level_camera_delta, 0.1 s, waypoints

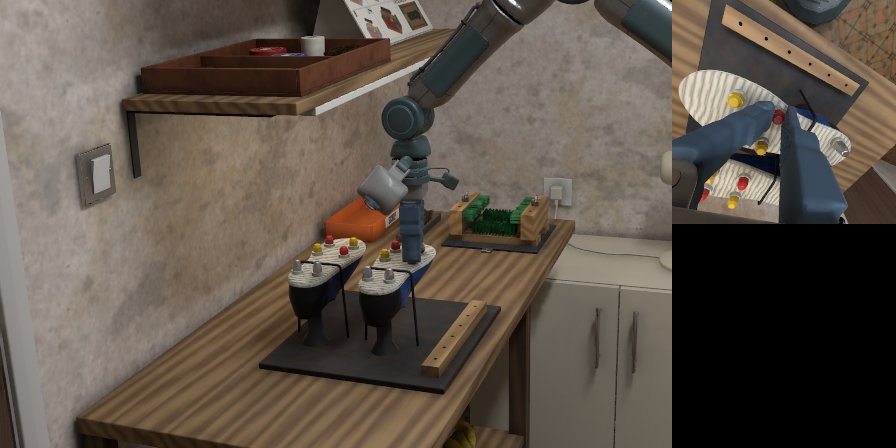R 109 569 1685, 0 100 -6, -23 -6 -97, 14. Camera 1557, -1 29 96, 100 5 0

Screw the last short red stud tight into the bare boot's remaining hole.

R495500503500584500496
